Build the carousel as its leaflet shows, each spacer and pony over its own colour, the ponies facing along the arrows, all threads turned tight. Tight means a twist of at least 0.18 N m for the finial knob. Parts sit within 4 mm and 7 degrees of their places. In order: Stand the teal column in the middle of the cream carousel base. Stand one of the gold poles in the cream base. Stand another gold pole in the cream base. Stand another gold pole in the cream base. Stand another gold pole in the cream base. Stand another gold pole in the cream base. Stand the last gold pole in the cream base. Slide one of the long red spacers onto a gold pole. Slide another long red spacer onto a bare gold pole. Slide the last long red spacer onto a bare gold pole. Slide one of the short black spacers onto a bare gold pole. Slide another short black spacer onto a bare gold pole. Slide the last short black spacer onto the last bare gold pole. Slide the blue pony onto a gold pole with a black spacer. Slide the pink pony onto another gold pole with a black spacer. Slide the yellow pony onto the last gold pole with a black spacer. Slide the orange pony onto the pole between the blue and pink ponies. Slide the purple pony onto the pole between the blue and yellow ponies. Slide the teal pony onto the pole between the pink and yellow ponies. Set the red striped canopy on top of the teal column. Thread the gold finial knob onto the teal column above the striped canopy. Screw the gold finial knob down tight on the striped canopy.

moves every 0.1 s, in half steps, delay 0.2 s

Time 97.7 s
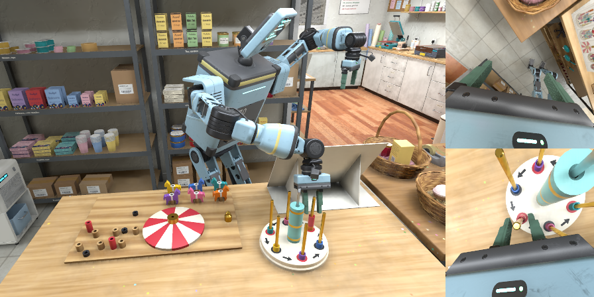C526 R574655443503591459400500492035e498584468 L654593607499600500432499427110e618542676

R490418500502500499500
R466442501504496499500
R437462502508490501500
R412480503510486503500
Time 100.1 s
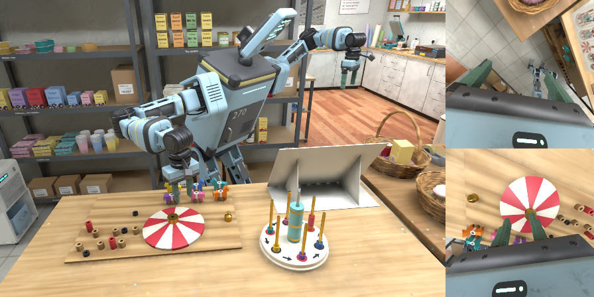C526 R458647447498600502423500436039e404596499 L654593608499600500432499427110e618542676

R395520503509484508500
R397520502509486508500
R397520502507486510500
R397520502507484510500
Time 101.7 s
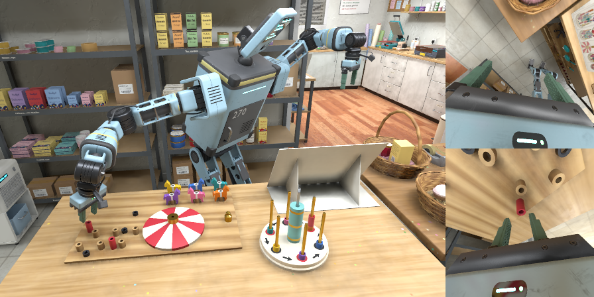C526 R375666448469594515457500410039e396600516 L654593607499600500432499427110e619542676

R502500499
R499504498
R499518496
R499532496499500498500
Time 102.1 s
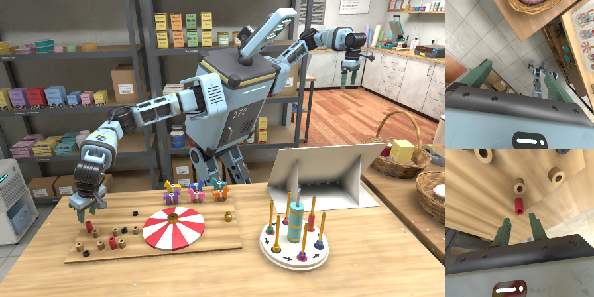C526 R375666448469594515457500410039e396600515 L654593608499600500432499427110e619542676

R500534497
R502530499
R500516500
R500504500
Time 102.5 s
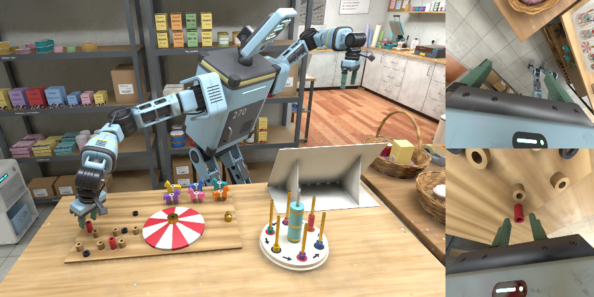C526 R375673447469594515457500410039e397602514 L654593607499600500432499427110e619542676

R500500500
hold
R500500500500500500461
hold
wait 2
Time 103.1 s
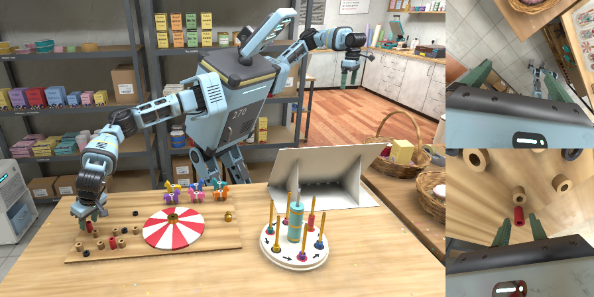C526 R375674447469594515457500410032e397602514 L654593607499600500432499427110e619542676

hold
hold
R500496500
R503476500
R510454497498504501500
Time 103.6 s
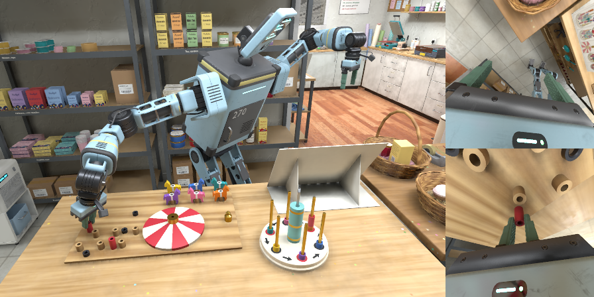C526 R375674447469594515457500410019e397602514 L654593607499600500432499427110e619542676

R535440494500516500500
R563434491500528500500
R584438485501538502500
R594448485501542502500
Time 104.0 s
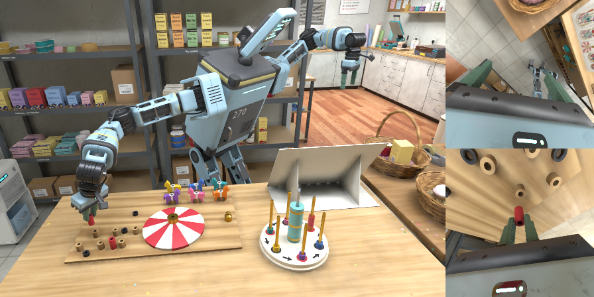C526 R382661446471594517447499415019e397599513 L654593608499600500432499427110e619542676

R600456483500544500500
R600460483500546500500
R602462484502546499500
R602466484502546499500
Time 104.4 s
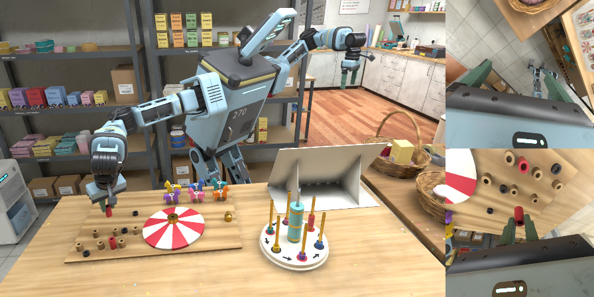C526 R404651443478594526422499437019e401598504 L654593608499600500432499427110e619542676

R604468482500546500500
R604470482500546500500
R604472482499548498500
R606474481499548498500
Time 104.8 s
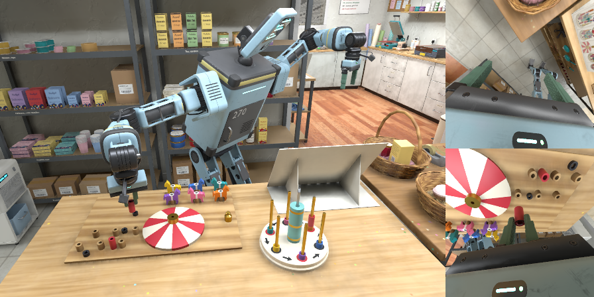C526 R427644439488594532405499468019e408595494 L654593607499600500432499427110e619542676

R606474481500548500500
R607476480500548500500
R607478480499548498500
R606478478497548500500
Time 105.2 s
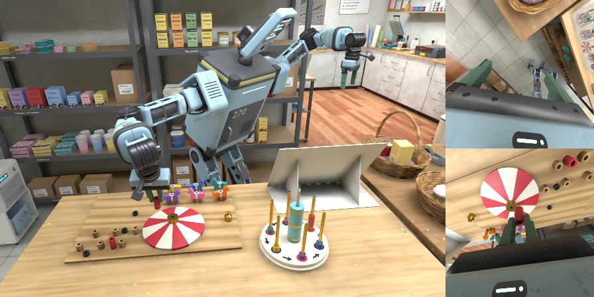C526 R450638435501594534400499504019e416590486 L654593607499600500432499427110e619542676

R606478478498548501500
R606480478500548500500
R608482477499548498500
R608484477499548498500
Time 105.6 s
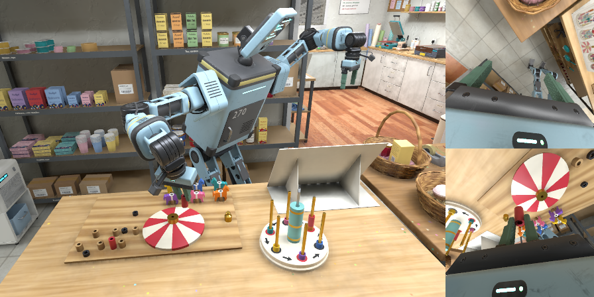C526 R474633430513594531408499539019e426583478 L654593608499600500432499427110e619542676

R606484478499548498500e548482474 Le502500499
R608486477499548498500 Le496494498
R606488476500550500500
R606488476498550501500
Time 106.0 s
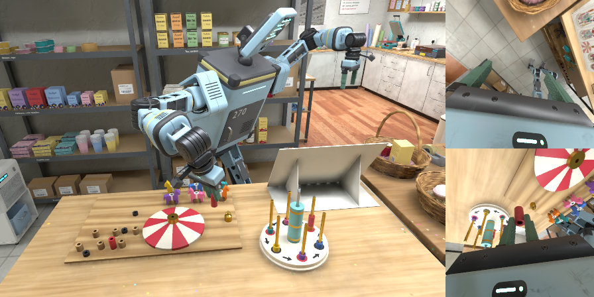C526 R498629425524594524428500569019e437578472 L654593608499600500432499427110e618541676

R606488476497548500500
R606490476497548500500
R606492476499548498500
R605496474499548498500e575488487
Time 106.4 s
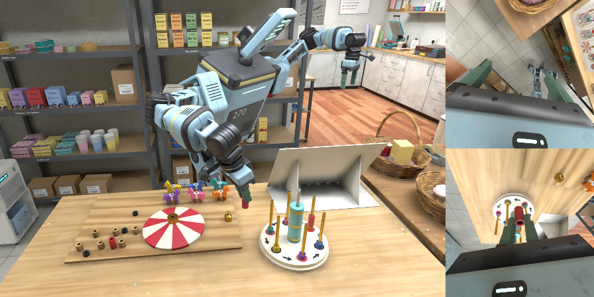C526 R521627420530594514459500591019e451573468 L654593608499600500432499427110e618541676

R605500474497550500500e579492489
R605504474497550500500e586494496
R601512475499546498500e593496498
R592522476500542500500e591506505
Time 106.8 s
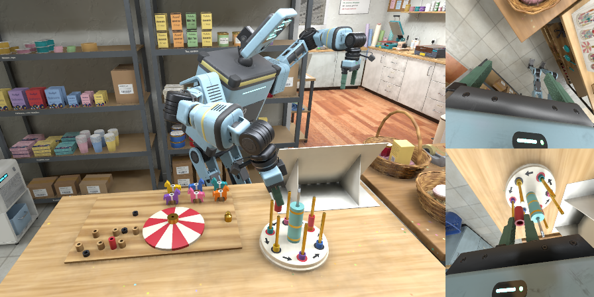C526 R545627414534594502495500600019e469571466 L654593607499600500432499427110e618541676

R562532483498530501500e567514503
R531534492498516501500e531518502
R509518496499506498500e506510501
hold
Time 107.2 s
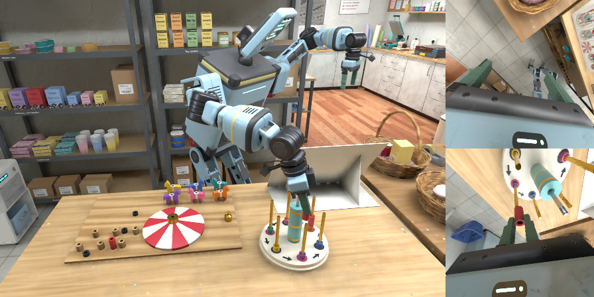C526 R559632411533594494517500598019e484573466 L654593607499600500432499427110e618541676

hold
hold
hold
hold
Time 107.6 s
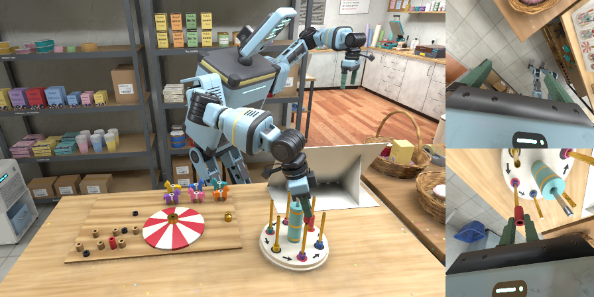C526 R560633411534594494518500598019e484573466 L654593608499600500432499427110e618541676

R499502498
hold
R500504497
R499504496
R500506497
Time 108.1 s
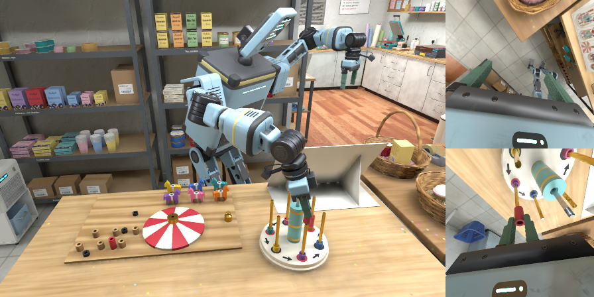C526 R559634411534594494518500598019e485574466 L654593608499600500432499427110e618541676

R499508498
R500510500
R500512500
R500510500
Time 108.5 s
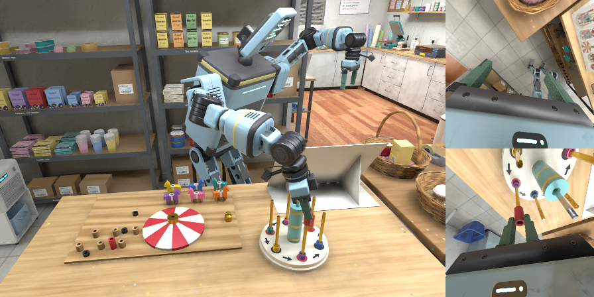C526 R559635410534594494518500598019e485575466 L654593608499600500432499427110e618541676

R500506500
hold
hold
R500516500
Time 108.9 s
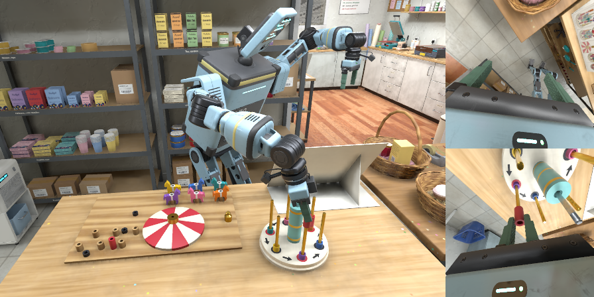C526 R559637410534594494518500598019e485575466 L654593607499600500432499427110e618541676

R500532500
R500544500
R502550499500502500500
R500556500
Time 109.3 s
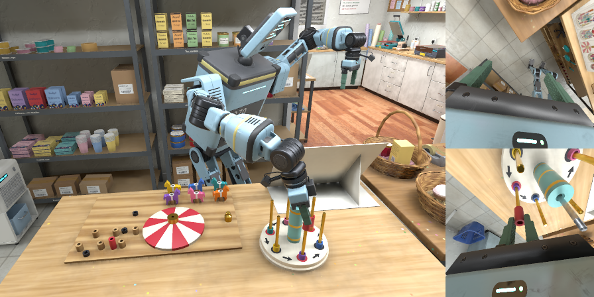C526 R559642410533594494518500598019e486578466 L654593608499600500432499427110e618541676

R500554500500500500500
R500554500
R500552500
R500540500
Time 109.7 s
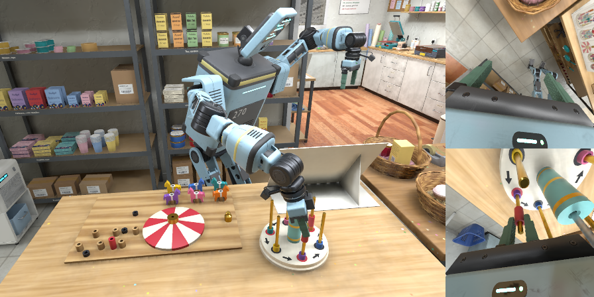C526 R559654410533594494518500598019e488584466 L654593608499600500432499427110e618541676

R500526500500500500516
R500512500
R500504500
hold
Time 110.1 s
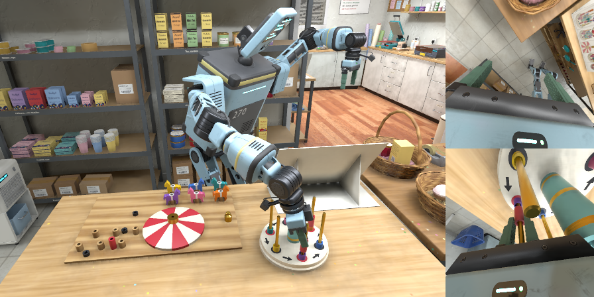C526 R560661410533594494518500598026e489587466 L654593607499600500432499427110e618541676

hold
hold
R500478500e492492499
R500452500e486478498
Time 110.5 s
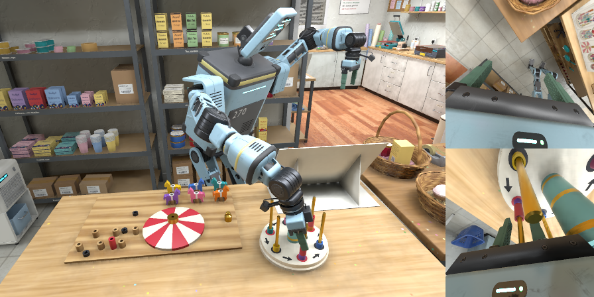C526 R560662410533594494518500598035e489587466 L654593608499600500432499427110e618541676

R500424500e486462498
R498410501e489452498
R493418500e483456500
R480440503500498503500e474468499
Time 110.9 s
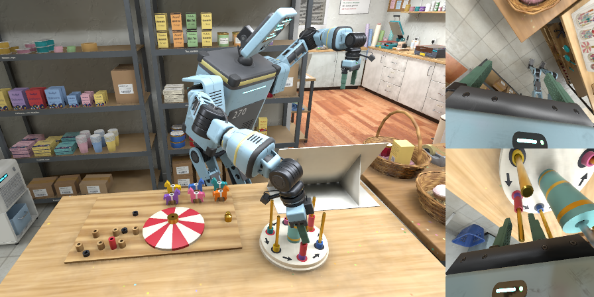C526 R560649410533594494518500598035e486580466 L654593607499600500432499427110e618541676

R451460504501498504500e449474498
R422478509502496506504
R401494511502496506500
R394504512502494506500
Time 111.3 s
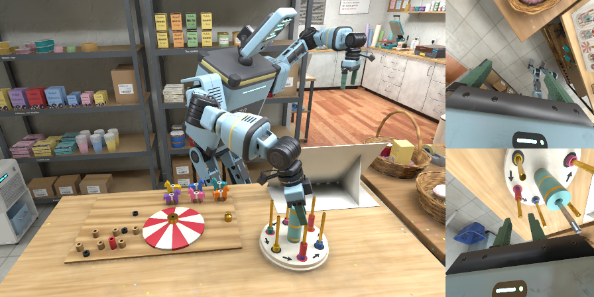C526 R552637411531595494517500598036e475573465 L654593608499600500432499427110e618541676

R394508512502494506500
R397510512502494506500e413508510
R397514512502494509500e416518515
R396516510502496509500
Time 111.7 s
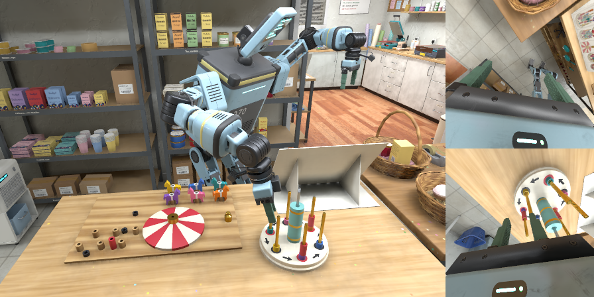C526 R529638413527596496513501599039e455573467 L654593607499600500432499427110e618541676

R396514510502496506500
R397516512502494506500
R397520512500494507500
R397520512500496507500
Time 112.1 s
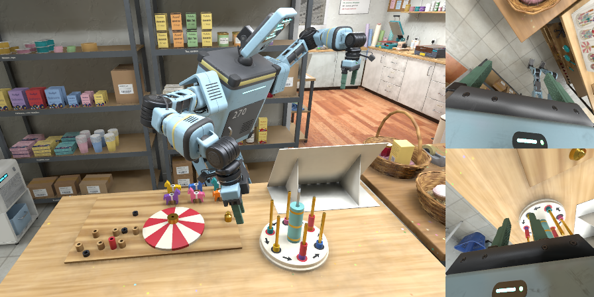C526 R506641416522597498509500600039e437578472 L654593608499600500432499427110e618541676

R396522510503496508500
R396522510503494508500
R397522512500494507500
R397522512500496507500
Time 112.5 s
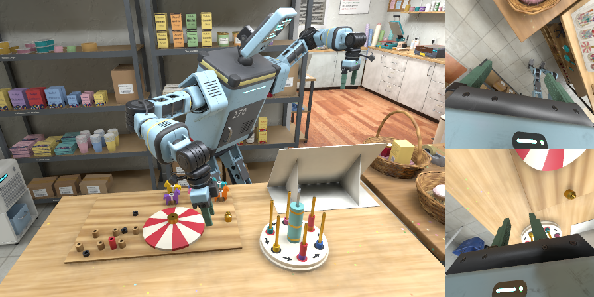C526 R483646418517598499505500600039e423585480 L654593608499600500432499427110e618541676

R398522511500496507500
R398524511500494507500e460532540
R398524511500494507500e464524539
R396524510500496507500
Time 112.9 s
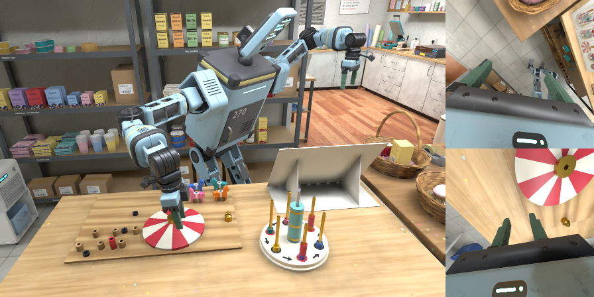C526 R460651421513599500502500600039e413594489 L654593608499600500432499427110e618541676

R397524509500496507500
R398526511500494507500
R398528511499494508500
R398528511499496508500
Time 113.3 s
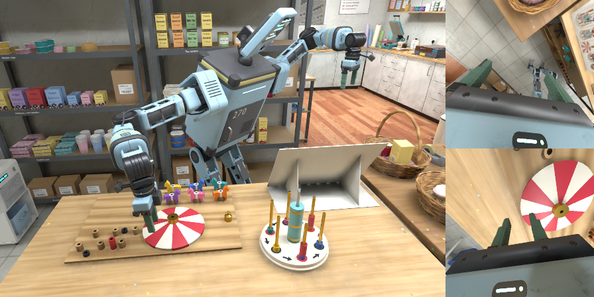C526 R437656423508600500498500600039e407599497 L654593608499600500432499427110e618541676

R400530510500496507500
R403530510500496507500
R416530508499496506500
R439526505498496504500
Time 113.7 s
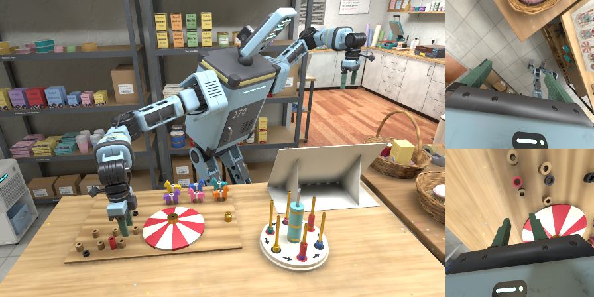C526 R415663426502600500494500600039e404602502 L654593608499600500432499427110e618541676

R467516502500498503500
hold
hold
hold
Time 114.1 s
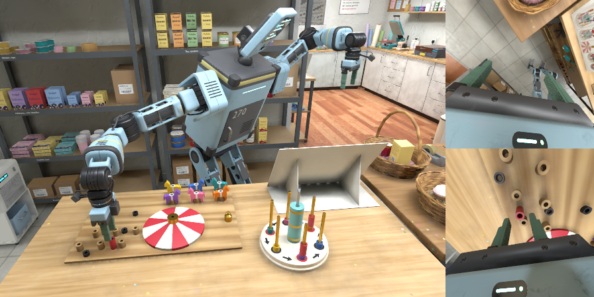C526 R403667427500600500492500600039e403603503 L654593608499600500432499427110e618541676

R503514500
R504528502
R503532500
R502526499
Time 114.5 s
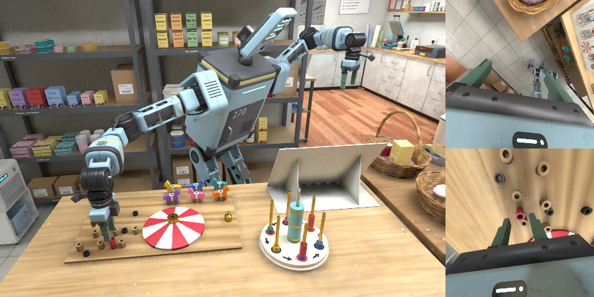C526 R404669427500600500492500600039e403603503 L654593608499600500432499427110e618541676

R502514499
hold
R498500501
hold
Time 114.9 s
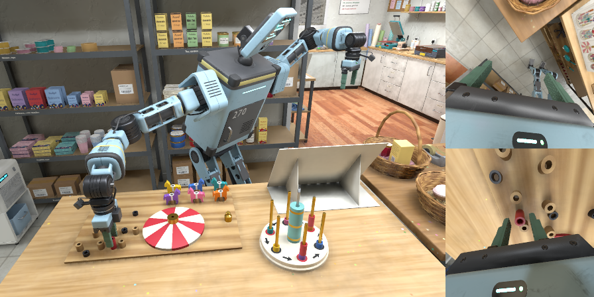C526 R404674427500600500492500600039e404604502 L654593607499600500432499427110e618541676

R500500500500500500461
hold
hold
hold
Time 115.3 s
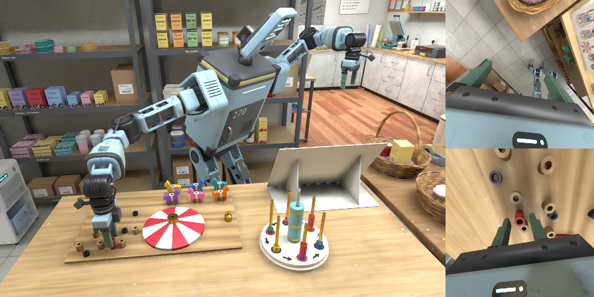C526 R404674427500600500492500600029e404604502 L654593608499600500432499427110e618541676

R500496500
R500478500
R501458502
R508446501
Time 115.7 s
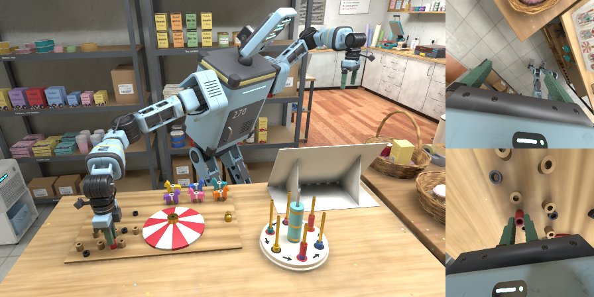C526 R404673427500600500492500600019e404604503 L654593607499600500432499427110e618541676

R521442502
R548446504
R575452507
R588460507
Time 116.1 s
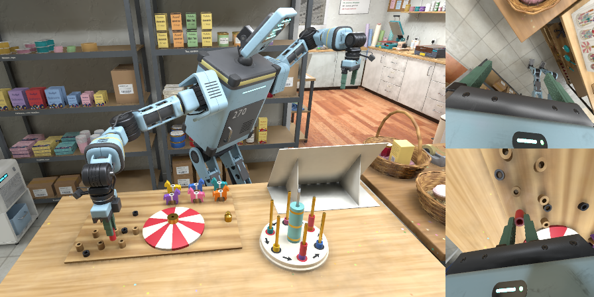C526 R408661427500600500492500600019e402602504 L654593608499600500432499427110e618541676

R593464508
R596468508
R597472510500502500500
R599474509e517480470
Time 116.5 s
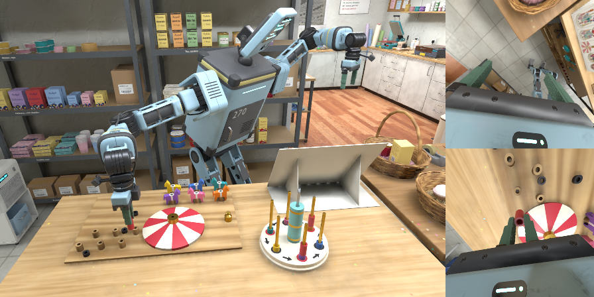C526 R427652429500600500492500600019e404601502 L654593608499600500432499427110e618541676

R599476509e519474468
R599476509
R598478507
R599478509
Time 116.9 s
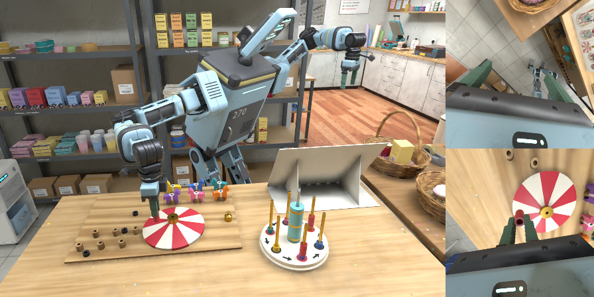C526 R449647431499600500493500600019e408596495 L654593608499600500432499427110e618541676

R599480509
R599480509
R599480509
R599480509
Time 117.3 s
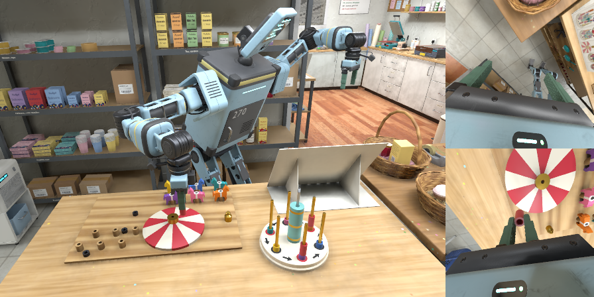C526 R471642433499600500493500600019e417589485 L654593608499600500432499427110e618541676

R599482509
R599482509
R599484509
R599484509e575470464
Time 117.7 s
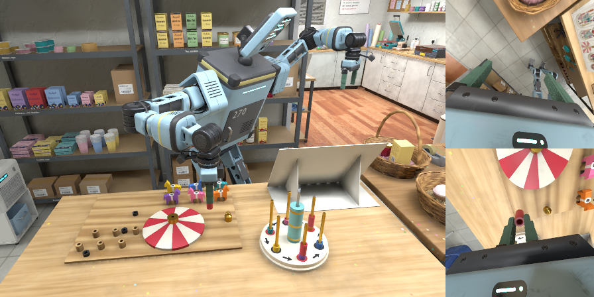C526 R493638435499600500493500600019e430580476 L654593607499600500432499427110e618541676

R599484509e577474470
R599486509e582474473
R600486508e586474478
R598490507e587480483
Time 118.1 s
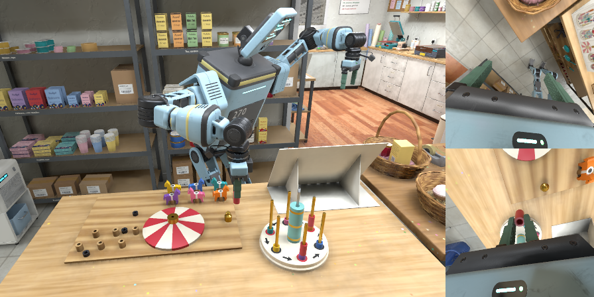C526 R512635437499600500493500600019e443575470 L654593608499600500432499427110e618541676

R590492508
R568502507
R541506505
R518506501
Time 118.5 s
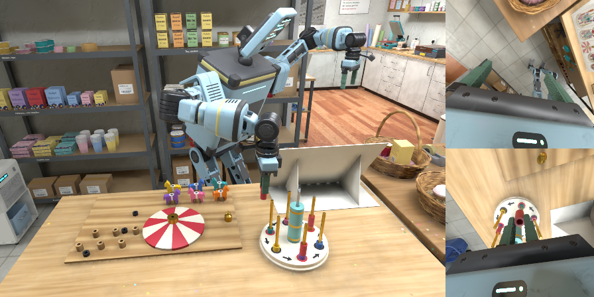C526 R535632439499600500492500600019e465570466 L654593608499600500432499427110e618541676

hold
hold
hold
hold
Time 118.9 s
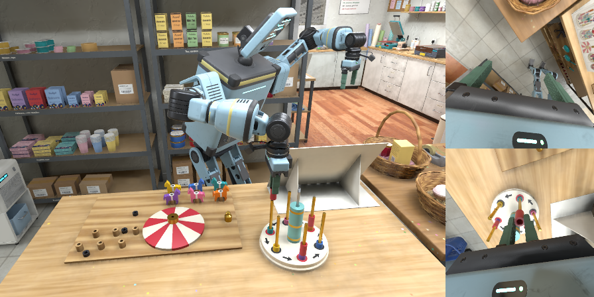C526 R539633439500600500493500600019e467570466 L654593608499600500432499427110e618541676

R498504501
R496508501
R497512500
R500512500
R500512500
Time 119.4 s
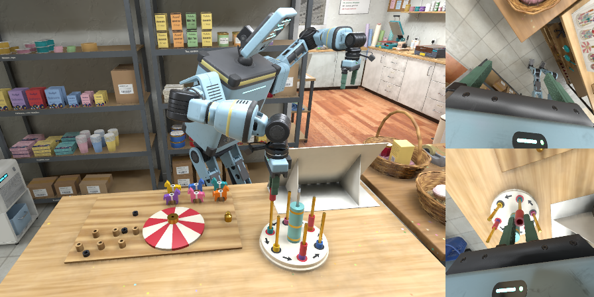C526 R538635439500600500493500600019e467570466 L654593608499600500432499427110e618541676

R500510500
R500508500
hold
R500502500
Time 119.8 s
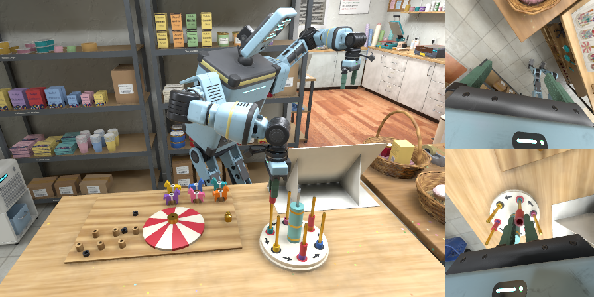C526 R539637439500600500493500600019e467571466 L654593608499600500432499427110e618541676

hold
R498500501498498501500
hold
R500500500500500500500
R502508499
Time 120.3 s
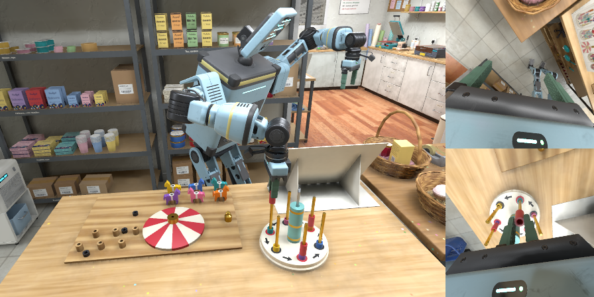C526 R538637439499600500492500600019e467571466 L654593608499600500432499427110e618541676

R502522499
R500536500
R501550502500500497500
R501558502e509506498
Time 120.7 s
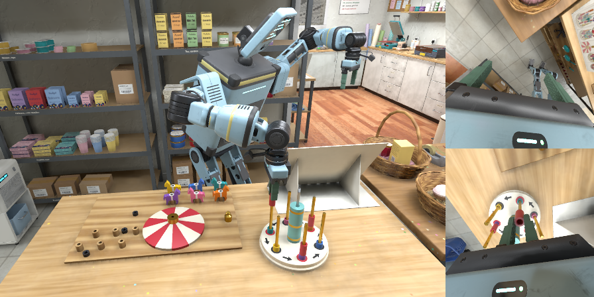C526 R539642439499600500492500600019e468572465 L654593608499600500432499427110e618541676

R500560500e517498500
R502556499
R497558500
R498550501e516510498
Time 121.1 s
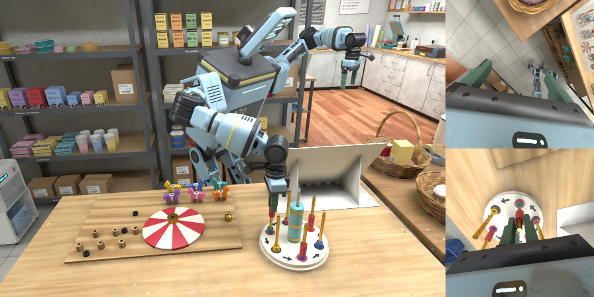C526 R539655439500600500492500600019e471574465 L654593608499600500432499427110e618541676

R500536500e517500500
R502520499500500500517
R500510500
hold
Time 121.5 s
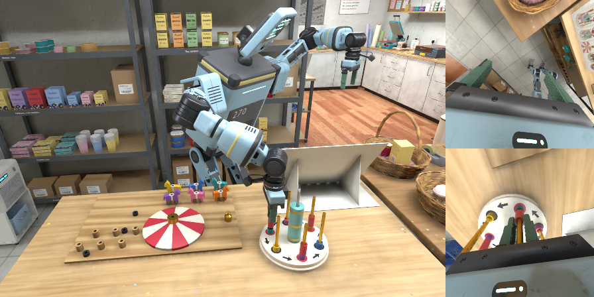C526 R539663439500600500492500600020e474575465 L654593608499600500432499427110e618541676

hold
hold
hold
R500476500
R500450500
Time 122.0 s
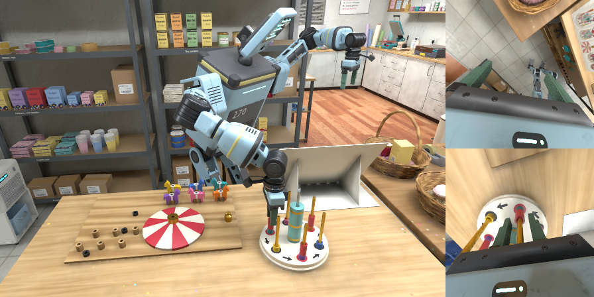C526 R539663439500600500492500600036e474575465 L654593608499600500432499427110e618541676

R500424500
R498412501
R496416501e480468507
R483434500500500503500e475478506
